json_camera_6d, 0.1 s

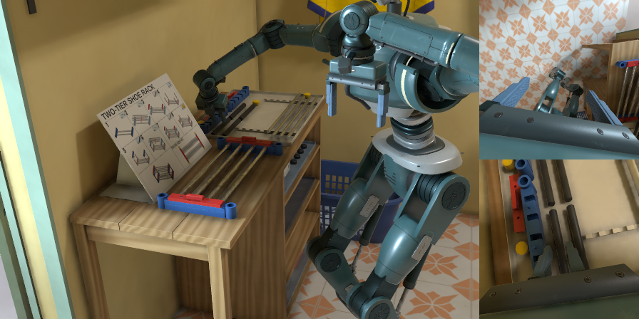R -77 -151 2086, 22 58 78, 93 11 -34, 28. L 251 -96 1207, 6 90 42, -74 -24 62, 110. Base. Camera 784, -5 -91 -42
{"right": {"position": [-0.077, -0.151, 2.086], "rotation": [0.279, -0.808, 0.519, 0.935, 0.105, -0.339], "gripper": 0.028}, "left": {"position": [0.251, -0.096, 1.207], "rotation": [-0.665, 0.350, -0.659, -0.744, -0.244, 0.622], "gripper": 0.110}, "base": [0.000, 0.000, 0.000]}

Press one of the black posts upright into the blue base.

{"right": {"position": [-0.076, -0.136, 2.092], "rotation": [0.278, -0.808, 0.520, 0.935, 0.104, -0.339], "gripper": 0.028}, "left": {"position": [0.251, -0.096, 1.207], "rotation": [-0.665, 0.350, -0.659, -0.744, -0.244, 0.622], "gripper": 0.110}, "base": [0.000, 0.000, 0.000]}
